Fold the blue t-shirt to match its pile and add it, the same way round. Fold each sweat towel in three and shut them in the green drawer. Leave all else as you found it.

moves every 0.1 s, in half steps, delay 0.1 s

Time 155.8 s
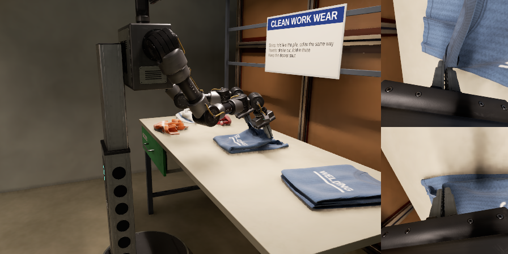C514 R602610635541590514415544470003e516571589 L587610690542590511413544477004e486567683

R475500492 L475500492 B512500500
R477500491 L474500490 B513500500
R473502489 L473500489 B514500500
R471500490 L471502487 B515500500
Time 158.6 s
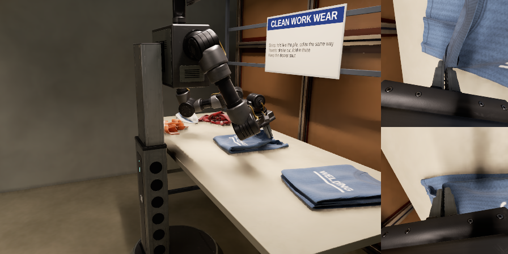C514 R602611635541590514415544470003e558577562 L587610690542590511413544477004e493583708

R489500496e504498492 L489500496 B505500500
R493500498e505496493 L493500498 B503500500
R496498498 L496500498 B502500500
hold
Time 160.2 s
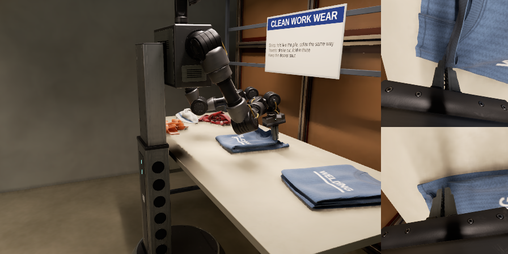C514 R610615638514599505406515469003e559577582 L595615693514599503405515474004e512578695

R522512508492502522500 L520512509495500522500
R522514508492500522500 L519514507494498521500
R524516506492502522500 L520516509494498521500
R524516506492502522500 L522518508494500524500
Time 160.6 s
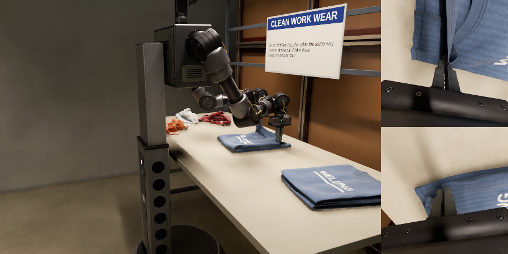C514 R615618640498600499404498471003e563573594 L599618695498600499404498473004e523571694

R525514508494502521500 L522516508494500524500
R524514506494502521500 L522516508495500522500
R521514506494502521500 L520514509495498519500
R518512506494500518500 L519512507495498519500
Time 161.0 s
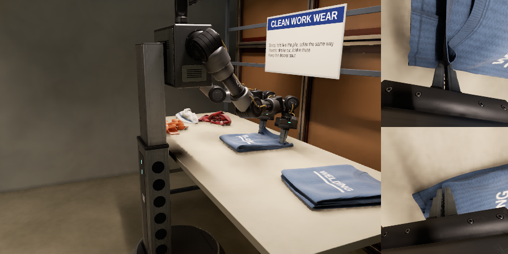C514 R620621641482598495406481472003e568564606 L604622697481598495406481473004e537560694

R514508507496500514500 L511510504496500514500
L504504502498500507500
Re506488508
hold
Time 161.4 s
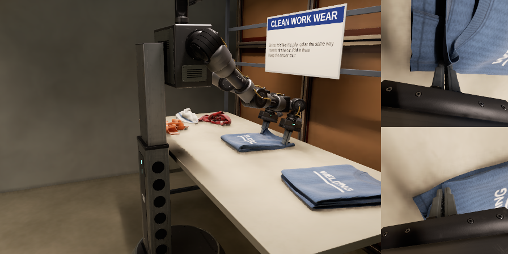C514 R623623642471595492408470473003e574555613 L607624698471595492408470473004e549544696

hold
R500502500 L500502500
hold
hold
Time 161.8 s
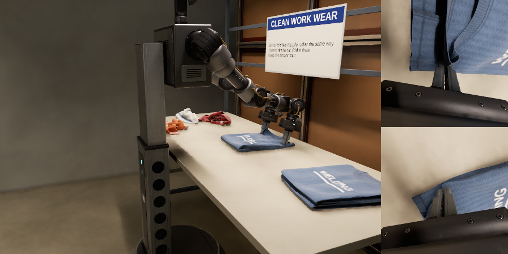C514 R623623642472596492408471473003e574554614 L607623698472596492408470473004e550544696

hold
hold
Re497512490
Re493520482
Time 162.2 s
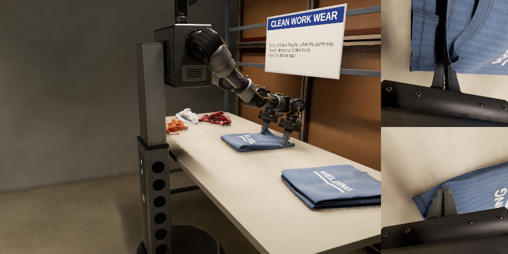C514 R623623642472596492408471473003e574554614 L607623697472596492408470473004e550544696

Re491522479
Re492518481
Re493516485
hold
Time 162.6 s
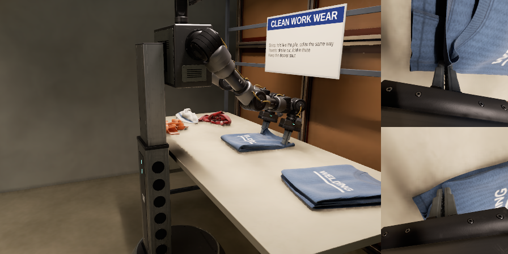C514 R623623642472596491408471473003e573558610 L607623697471595492408470473004e550544696

Re497508490
R497498500500500497500 L498500501502500496500
R493492498504500489500 L494492499504500489500
R487486497506500485500 L486488496504502483500
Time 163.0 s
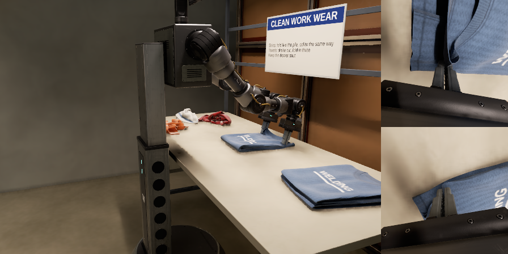C514 R623623642473596492408471473003e571561608 L607623698472596492408471473004e548545696

R483480496506498479500 L482482494505502478500
R482478494506498476500 L481480495506500476500
R482478494508498475500 L482478494507500474500
R483476496508498475500 L482476494507502474500
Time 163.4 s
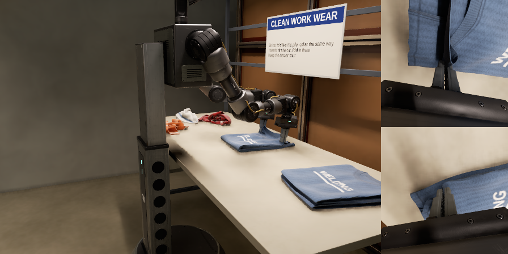C514 R620619641487599496405487472003e562570602 L604620697487599496405486473004e534563694

R482476494508500475500 L482476494507502474500
R481476495508500475500 L482476494507500474500
R476472494506498476500 L476472494506500476500
R471466493506496479500 L470466491506502479500
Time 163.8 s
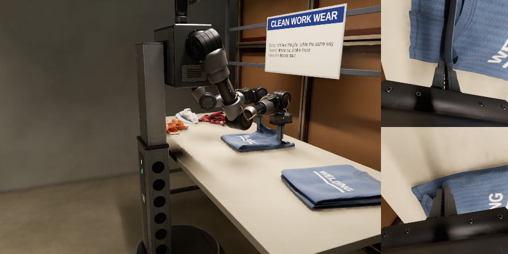C514 R617615640503600501404504471003e553577593 L601615696504600501404504473004e520573694

R465464490506498482500 L465462490505502481500e448528522
R465464490507498484500 L463462489505502481500
R465462490506498482500 L463464489505502481500
R464462491506496482500 L464462491503502482500
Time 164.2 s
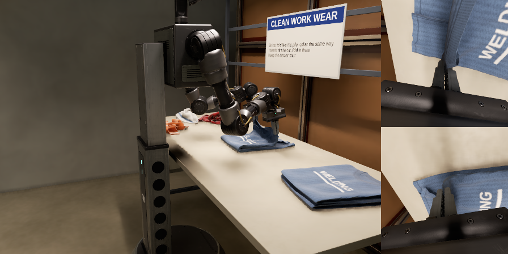C514 R609607638520598507407521470003e548582584 L593607694521598505406522475004e509579699

R464464491506496482500 L464462491503502482500
R464462491507496481500e487508453 L465462490506502482500
R465462490507498481500 L465462490506502482500
R464460491506498482500 L465462490505504481500
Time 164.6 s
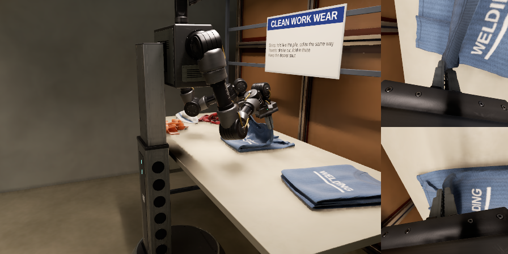C514 R602599636533594512412535469003e545584573 L586599692534594509409535477004e500582705

R465462490506498482500 L464462491503504482500
R465462490507496484500 L464462491503502482500
R464462491507496484500 L465460490505502481500
R464462491506498482500 L465462490505502481500
